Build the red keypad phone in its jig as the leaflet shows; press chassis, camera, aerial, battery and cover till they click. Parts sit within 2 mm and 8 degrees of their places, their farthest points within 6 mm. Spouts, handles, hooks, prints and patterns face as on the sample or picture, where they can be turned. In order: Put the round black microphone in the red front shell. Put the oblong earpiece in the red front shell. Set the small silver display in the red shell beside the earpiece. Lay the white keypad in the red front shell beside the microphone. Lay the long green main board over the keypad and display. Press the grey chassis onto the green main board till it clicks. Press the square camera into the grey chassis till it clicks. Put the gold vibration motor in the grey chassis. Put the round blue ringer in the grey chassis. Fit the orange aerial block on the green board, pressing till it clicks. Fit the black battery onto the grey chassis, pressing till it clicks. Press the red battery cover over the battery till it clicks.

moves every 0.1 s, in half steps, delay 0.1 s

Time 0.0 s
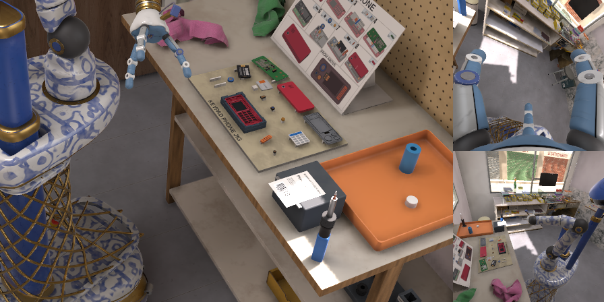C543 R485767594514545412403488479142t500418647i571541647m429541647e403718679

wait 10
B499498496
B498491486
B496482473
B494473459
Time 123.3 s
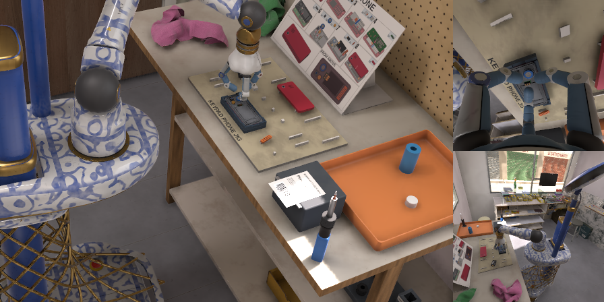C543 R543827658499600501592501462022t500481633i517509633m484510633e467750681

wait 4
R506500489500492500500i499500500m501499500
R511500476500480500500
R519500454500460500500
R528500436500444500500e542476471
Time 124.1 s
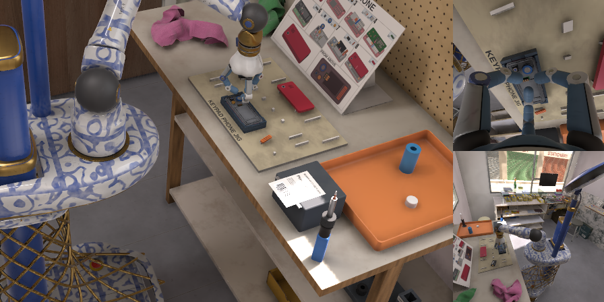C543 R545827653499600501597501476021t500481633i516509633m485509633e470748678

R534500421500432500500e553472459
R537500413500424500500e557468450
R539498411500420500500e560470443
R539498411500422500500
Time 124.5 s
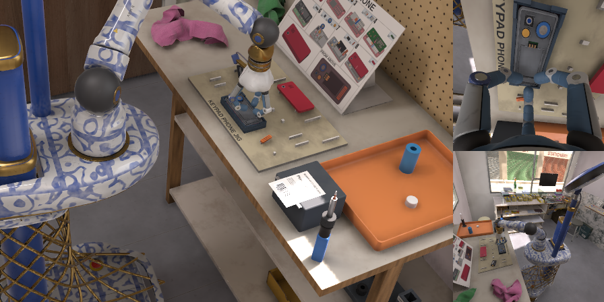C543 R553827635499600501596501528021t500481633i516509633m485509633e482742668

R537502417501428498500
R531506428501436498500
R520510450498454499500
R512512471498474499500
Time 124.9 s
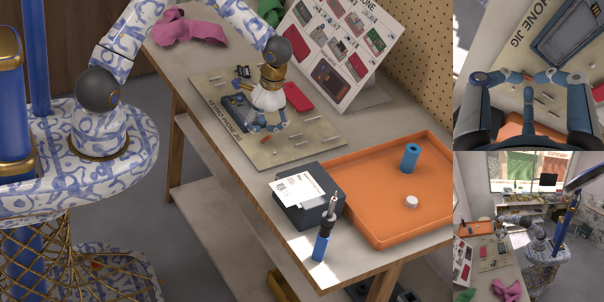C543 R559828621499600502574500567021t500481633i516509633m485509633e492739657

R506508489498490499500
hold
hold
R499500502
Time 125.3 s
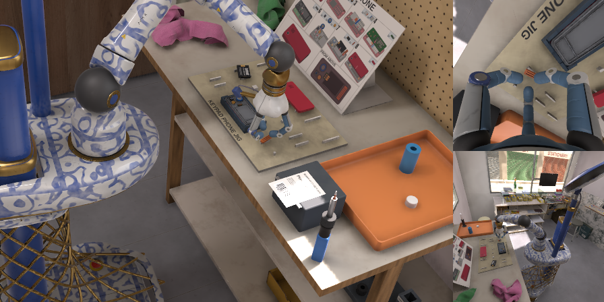C543 R560829619500600501571500570021t500481633i516509633m485509633e493739657

hold
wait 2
R500506500
R500514500
R500518500
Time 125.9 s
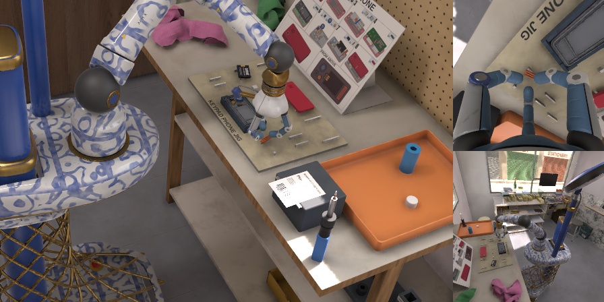C543 R560830619500600501571500570021t500481633i516509633m485509633e494739657

R500520500
R500520500
R500516500
R500508500
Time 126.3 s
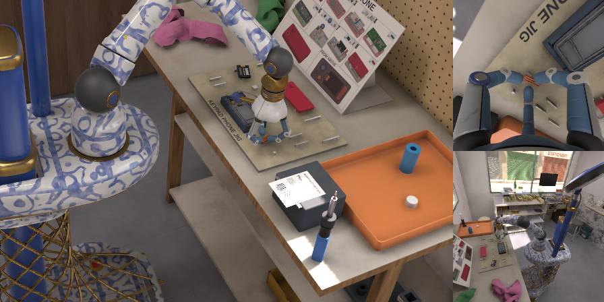C543 R560834619500600501571500570021t500481633i516509633m485509633e495741657

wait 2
Rt500503500i497498500m502499500
Rt500505500i495497500m504498500
Rt500505500m504497500
Rt500505500i495497500m504497500
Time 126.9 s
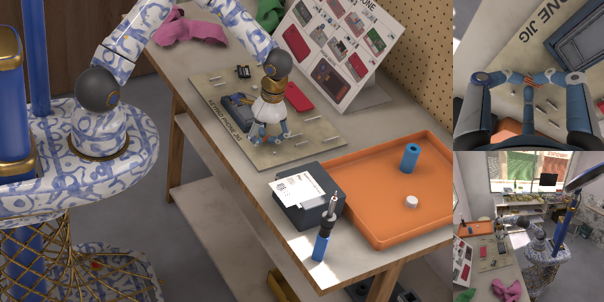C543 R560835619500600501571500570014t500485633i513507633m487508633e495741658

Rt500504500i495497500m504497500
Rt500500499i497499498m503499498
Ri497499496m504499496
Rt500499499m503500497
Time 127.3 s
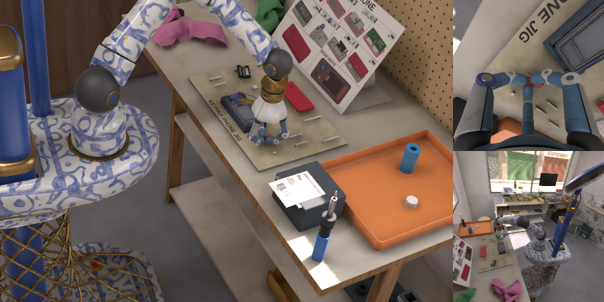C543 R560835619500600501571500570009t500488632i511506634m488505634e495741658

Ri497499497
hold
hold
R500492500
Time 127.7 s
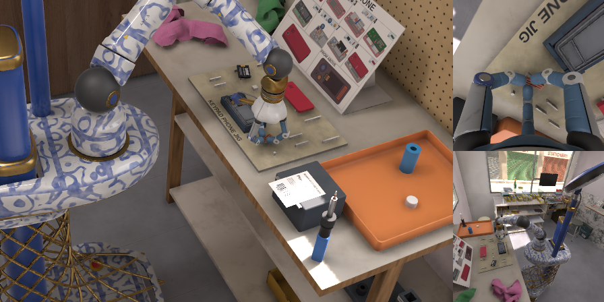C543 R560835619500600501571500570010t500487632i512505632m488506633e495741658

R499482502
R492470511500506500500
R485466524500514500500
R472476541502522501500
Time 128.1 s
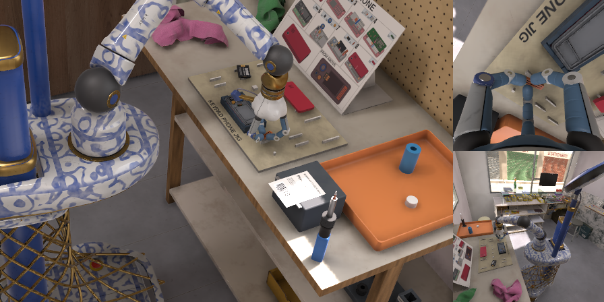C543 R559830621500600501573500568010t500487632i512505632m488506633e491739658

R466492552502528501500
R466500552502530501500
R468502546502526501500
R478500533502518501500
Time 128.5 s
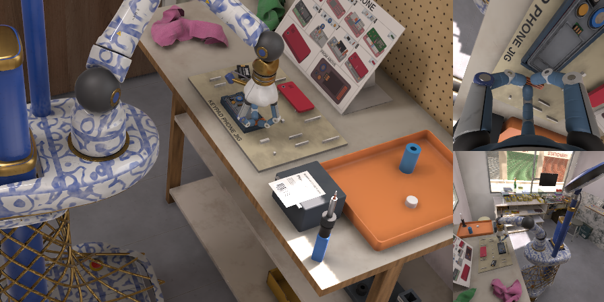C543 R552829631499600502585500552010t500487632i512505632m488506633e482738664

R488500519500510503500
R494502508
hold
hold
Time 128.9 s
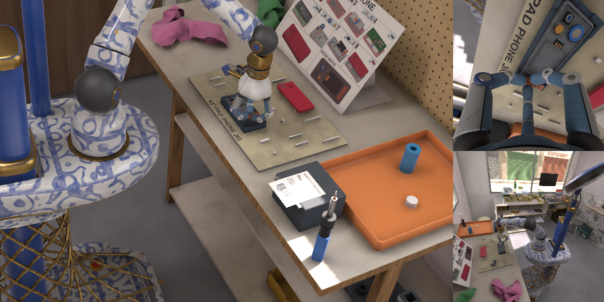C543 R549829635498600502588501547010t500487632i512505632m488506633e481738665

hold
hold
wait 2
R500500500500502500500
R500502500500502497500
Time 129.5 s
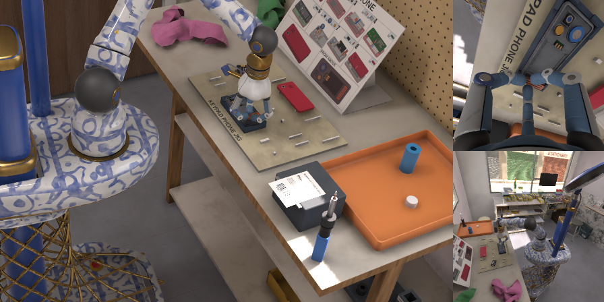C543 R549829635498600502588501547010t500487632i512505632m488506633e481739665

R500506500
R498508499
R498510499498502499500
R500510500
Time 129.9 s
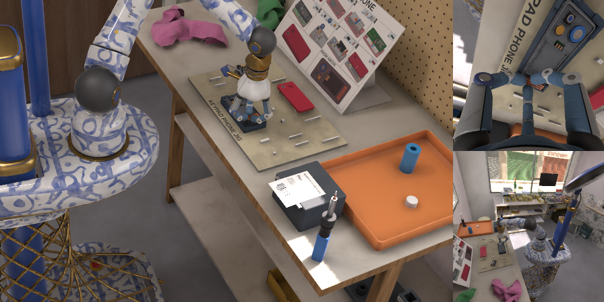C543 R549830635499600502589500546010t500487632i512505632m488506633e480739666

R500508500
R500506500
R500504500
hold
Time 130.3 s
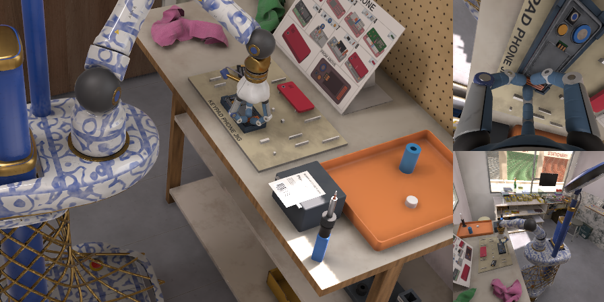C543 R549832635500600501589499545010t500487632i512505632m488506633e481739666

hold
hold
hold
hold
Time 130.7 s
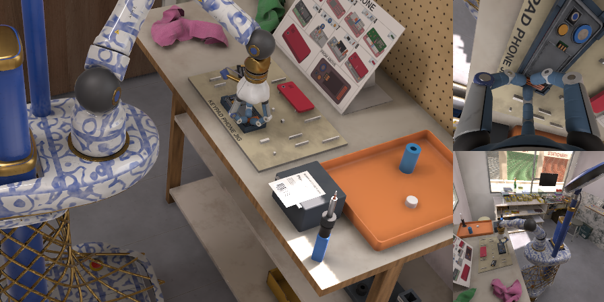C543 R549832635500600501589499545010t500487632i512505632m488506633e481739666

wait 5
Rt500499500i499501499m501501499
Rt500497501i501503500m499502500
Rt500496501i503503500m498503500
Rm497502500
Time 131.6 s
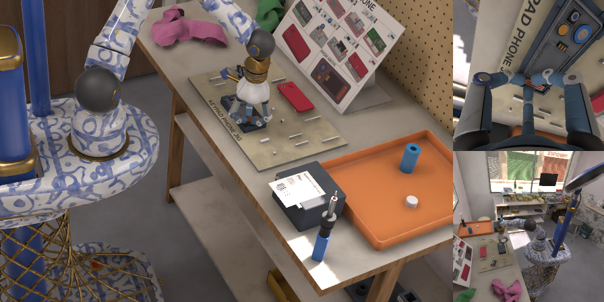C543 R549832635500600501589499545014t500485633i513507632m487507632e481739666

Rm498501500
R500498500
R500494500
R500492500
R500490500
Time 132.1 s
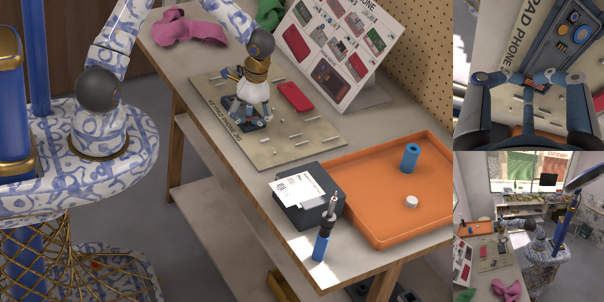C543 R549831635500600501589499545018t500483633i515508632m485508632e480739666

R500492500
hold
hold
R503500502t500502500i499500500m501499500
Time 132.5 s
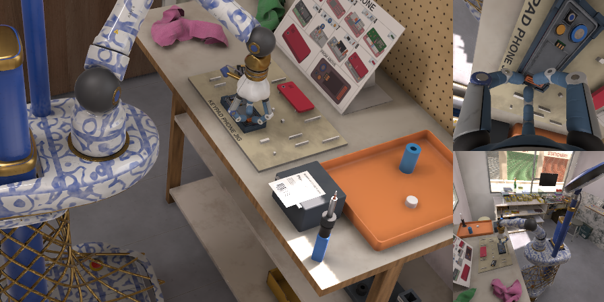C543 R549830635500600501589499545018t500483633i515508632m485508632e480739666

R506498502t500506500i496498500m504498500
R509498504
R512500504t500505500i496498500m504498500
R509500504t500505500i496498500m504497500
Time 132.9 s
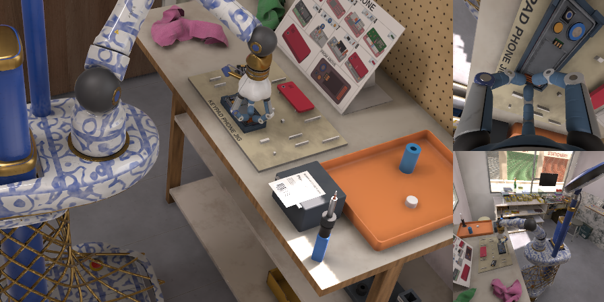C543 R551830635500600501589500545009t500489633i512507632m488507633e481740666

R508500503t500505500i496498500m504497500
Rt500505500i496497500m504497500
R502504501i496497500m505498500
R500506500i496497500m505498500
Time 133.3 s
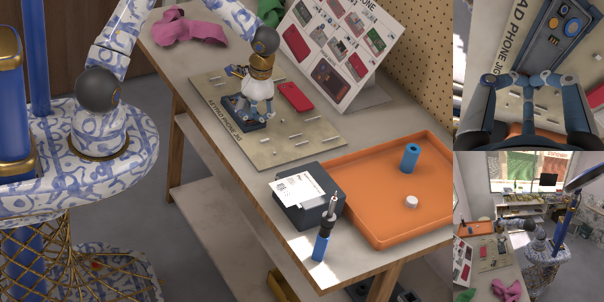C543 R552830636500600501589500545000t500494634i508505633m492504633e482740666

Rt500504497i497498497m504498497
R500502500t500505497i496498497m504497496
R500502500t500507495i493496494m507495494
Rt500509493i490494492m511493491
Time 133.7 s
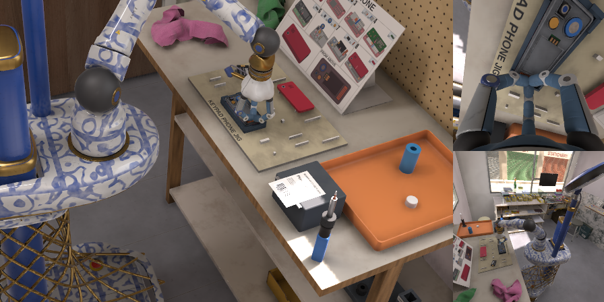C543 R552831636500600501589499545000t500494634i507505633m493505634e482740667

hold
Rt500509494
R500504500
R500506500
R500508500
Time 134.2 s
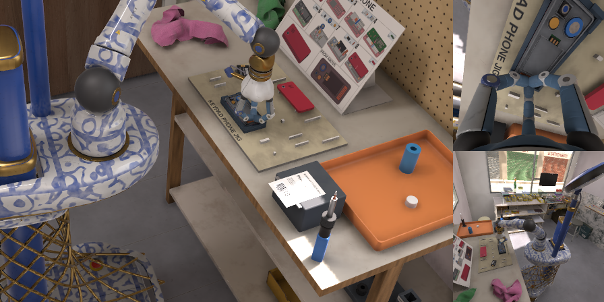C543 R552831636500600501589499545000t500495633i506505633m494504633e482740667

R500510500
hold
hold
hold
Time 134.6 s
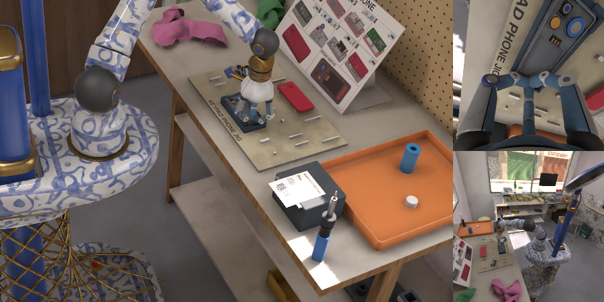C543 R552832636500600501589499545000t500495632i506505632m494504633e482740667

R500498500
R500490500
R500482500
R500478500
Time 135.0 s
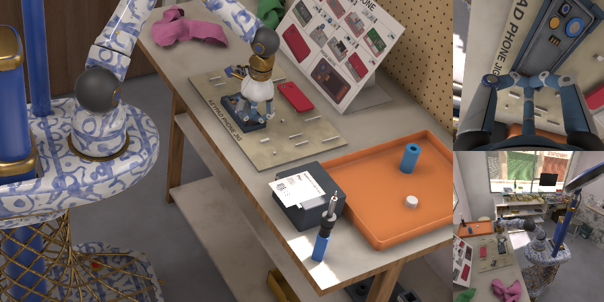C543 R552830636500600501589499545000t500495633i506505632m494504633e482740666

R500486500
hold
hold
R500494500t500507495m510494492
R500486500t500501497i497497496m504497495
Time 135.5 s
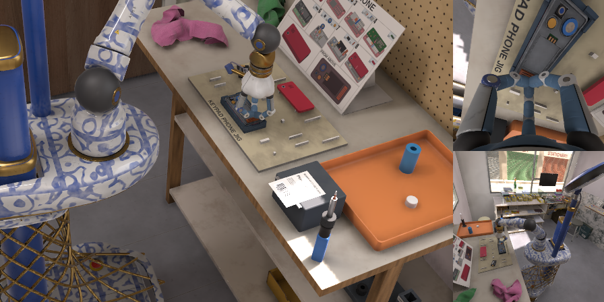C543 R552828636500600501589499545000t500495633i506505632m494504633e481739666

R500484500t500489500i507503499m494503498
R500486500t500483500i514507500m487507499
R500490500t500484502m487508501
Rt500491500
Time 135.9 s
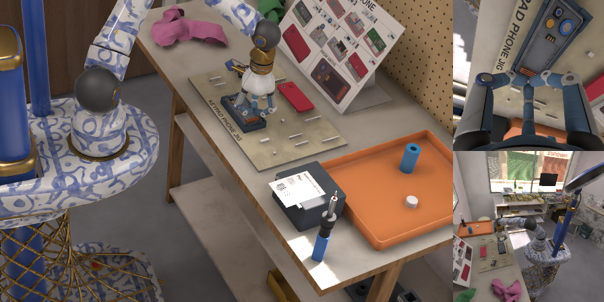C543 R552825636500600501589499546017t500482633i514508632m486508631e480738665

Rt500497500m496502501
Rm499500500
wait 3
Rt500498502i502501503m498501502
Rt500486510i513507511m487507510
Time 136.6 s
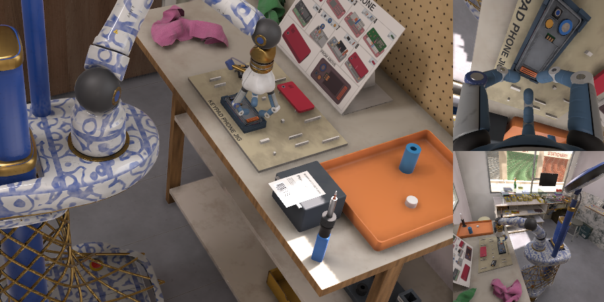C543 R552825636500600501589499545031t500476633i520512633m480512633e480738665

Rt500465516i531518516m469518516
Rt500452511i543525511m457525511
Rt500457503i538522503m462522503
hold
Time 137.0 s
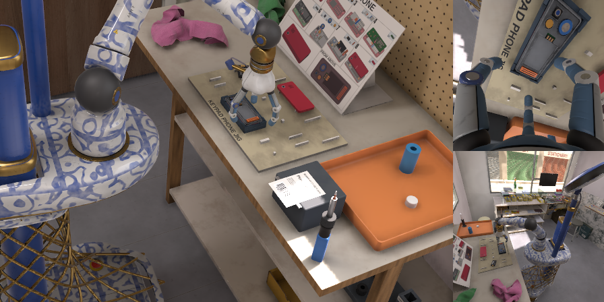C543 R552825636500600501589499545127t500428649i562536649m438535649e480738665

Rt500490498
hold
hold
R500494500t500506500i496497500m505497500
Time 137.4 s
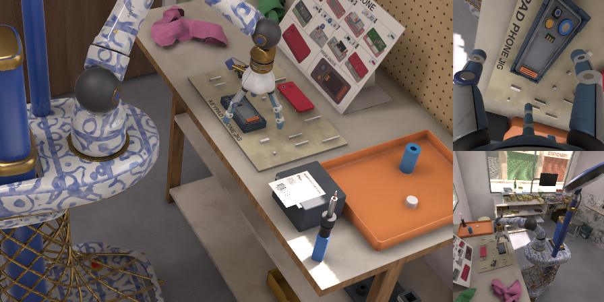C543 R552825636500600501589499545142t500418647i571541647m429541647e480738665

R500488503t500512500i491495500m510494500
R499486514497492500500t500511500i491495500m510494500
R497486528497482500500t500509499i492495499m509495499
R495490546496470499500t500506499i492495499m509495499
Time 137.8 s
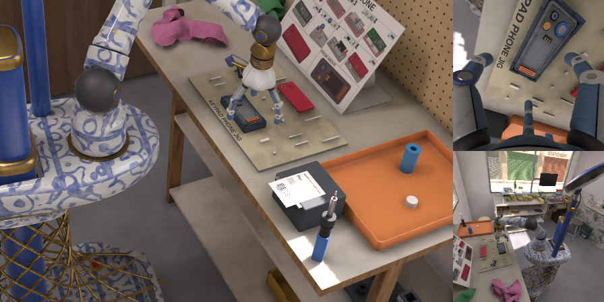C543 R552822639500600500586500551122t500431647i560535647m441534647e478737666

R495494561496462499500t500505500i491495500m510495500
R493498572494456501500t500505500i490494500m511494500
R493498580493452502500t500507500i490494500m511494500
R493500580492450501500t500508500i490495500m510494500
